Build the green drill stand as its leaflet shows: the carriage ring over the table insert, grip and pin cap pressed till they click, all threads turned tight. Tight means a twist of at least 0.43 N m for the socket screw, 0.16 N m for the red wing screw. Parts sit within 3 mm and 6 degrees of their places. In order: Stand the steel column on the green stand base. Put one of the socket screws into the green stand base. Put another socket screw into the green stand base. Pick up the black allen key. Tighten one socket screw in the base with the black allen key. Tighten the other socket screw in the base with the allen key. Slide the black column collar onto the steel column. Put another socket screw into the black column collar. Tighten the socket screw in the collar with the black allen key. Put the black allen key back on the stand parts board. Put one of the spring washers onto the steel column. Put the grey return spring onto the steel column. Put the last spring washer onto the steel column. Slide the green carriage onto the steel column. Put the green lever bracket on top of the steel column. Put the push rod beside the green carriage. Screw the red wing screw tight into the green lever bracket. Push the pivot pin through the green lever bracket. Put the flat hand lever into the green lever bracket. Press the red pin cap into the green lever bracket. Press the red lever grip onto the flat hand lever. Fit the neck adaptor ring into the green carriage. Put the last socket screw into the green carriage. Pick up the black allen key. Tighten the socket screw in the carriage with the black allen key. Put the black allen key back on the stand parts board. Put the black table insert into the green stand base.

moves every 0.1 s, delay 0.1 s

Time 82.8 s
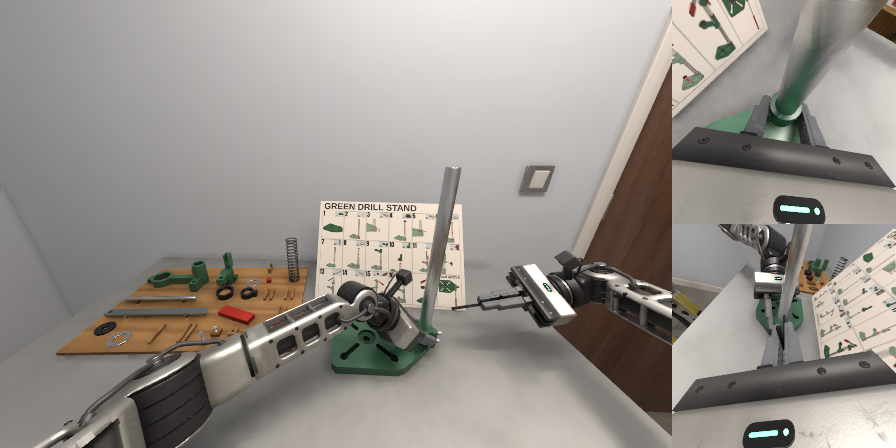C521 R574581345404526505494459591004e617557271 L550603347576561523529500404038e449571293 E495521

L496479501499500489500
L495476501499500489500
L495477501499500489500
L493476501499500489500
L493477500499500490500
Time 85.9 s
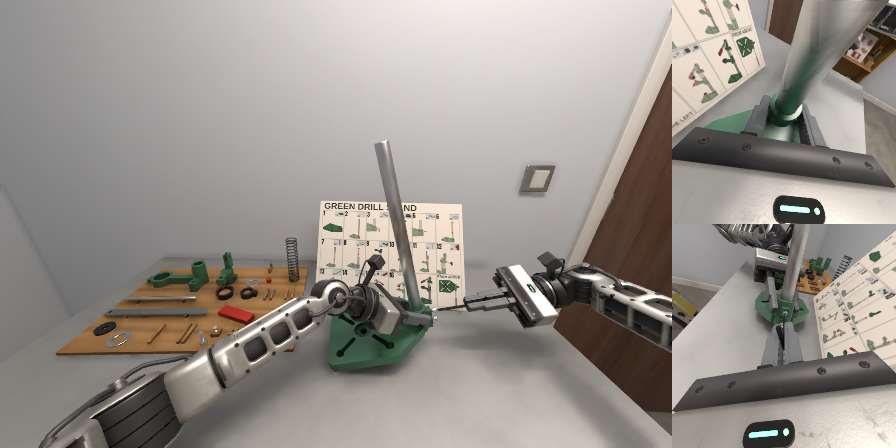C521 R567582345404527505494459591004e617557270 L546589348589539523528491404038e440577290 E495521

R498499500
R497499500
R495499500
R494500500499500500500
R496501500491502500500
R497500500482505501500
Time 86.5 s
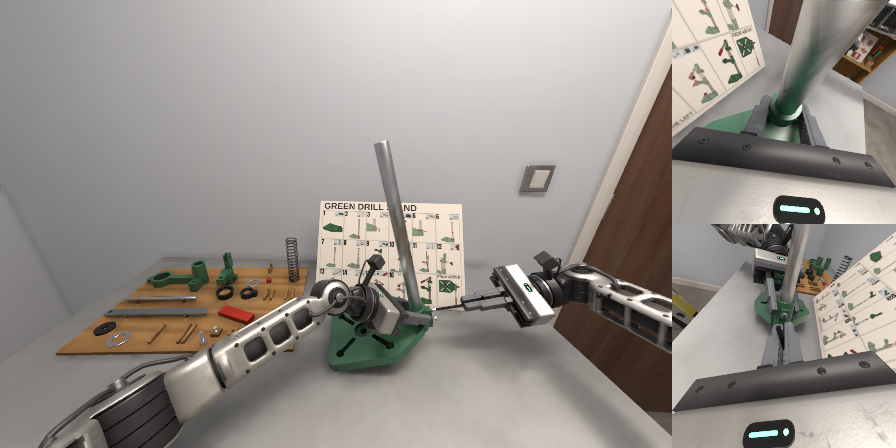C521 R565581345404528505494461592004e616557271 L545589348589539523528491405038e440577291 E495521

R497500500476507502500
R498500500476507502500
R498500500485504501500
R500499500494501500500
hold
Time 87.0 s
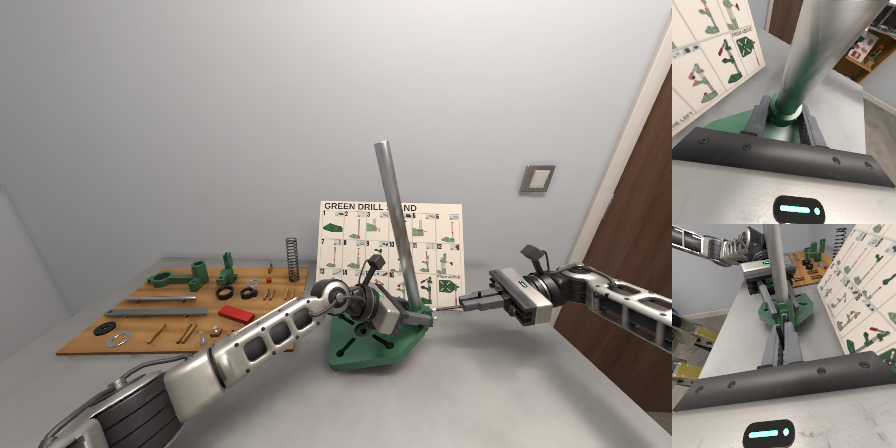C521 R565582346404528505504494600004e617557271 L546589348589539522528491404038e440576291 E495521

hold
R500500500480506501500e501494500
R500500501459512503500
R500500501451514503500
R500500501451514502500
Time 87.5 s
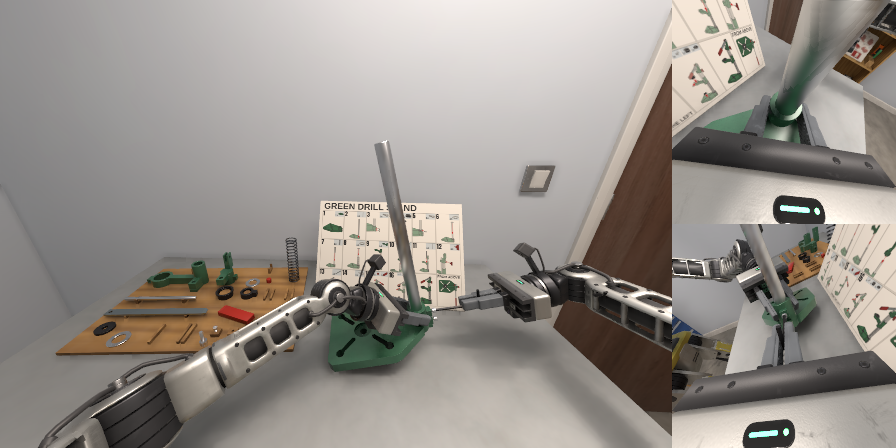C521 R565582346404527505514533593004e616555272 L546589348589539522528491404038e440576291 E495521

R500500501451514502500
R500501501450515502500
R500501500450515503500
R500501500450515503500
R500501500450514502500
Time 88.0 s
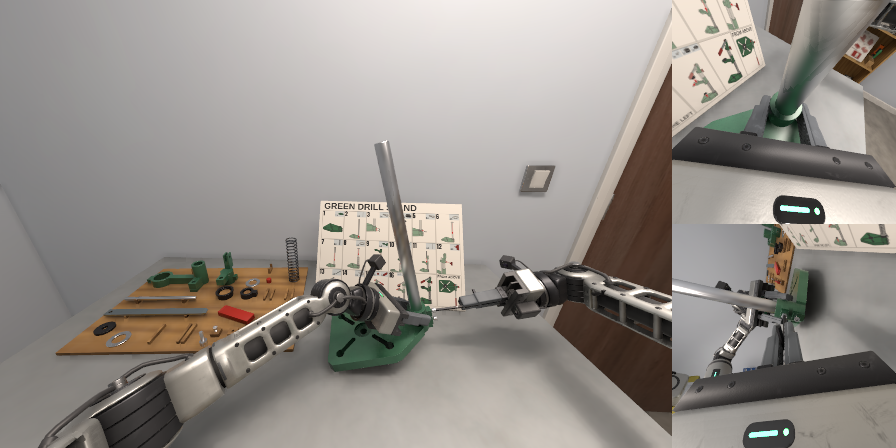C521 R565582347404527505528593523004e616553273 L546589348589539522528491404038e440576291 E495521

R500501500451514502500e500493503
R500501499451514503500
R500501499450514503500
R500501498450514502500
R500501498450514502500
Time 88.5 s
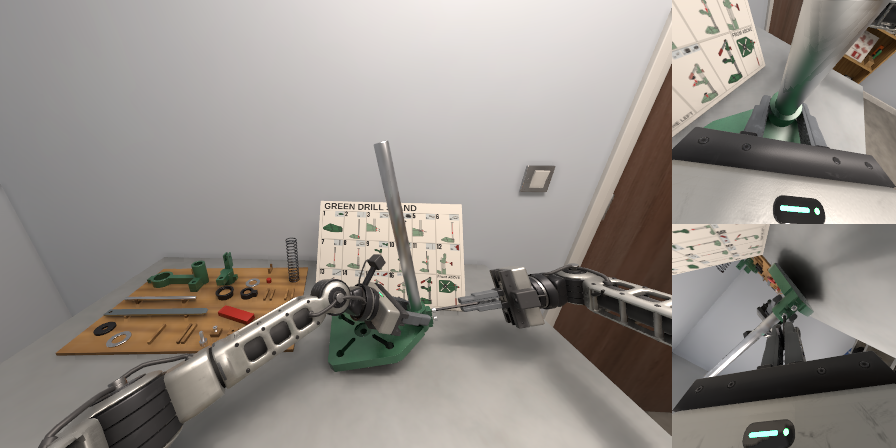C521 R565583347404527505519578441004e616551274 L546589348589539523528491404038e440576291 E495521

R499501498450514502500
R499500498450514502500
R499500497451514502500e501492501
R499500497451514503500
R499500498450514503500
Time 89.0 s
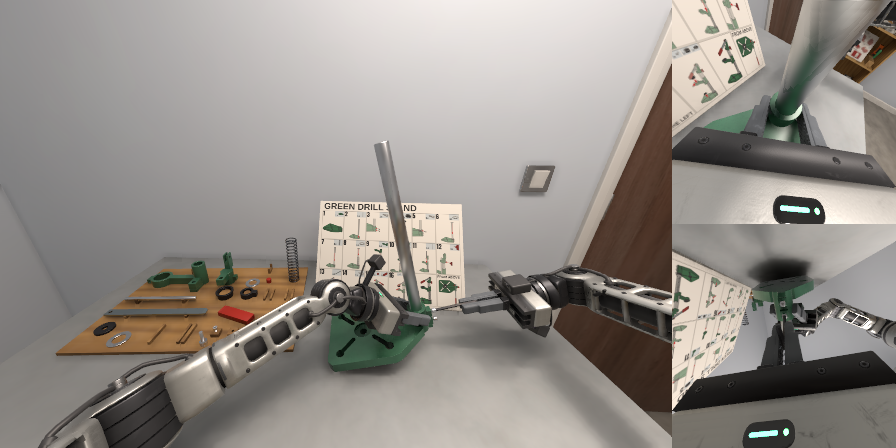C521 R565584346404528505492490401004e617548273 L546590348589539522528491404038e441577290 E495521

R499499498450514502500
R499498498450514502500
R499498498450514503500
R499499498450514503500
R499498499454513502500
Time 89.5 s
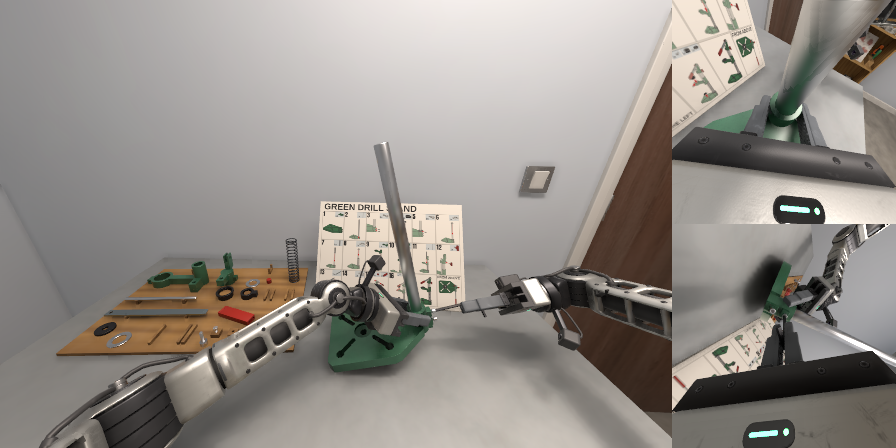C521 R565584345404527505474420446004e617546273 L546590348589539522528491404038e441577291 E495521

R499498499471508501500
R499499499489503501500
hold
hold
R503499499503499500500
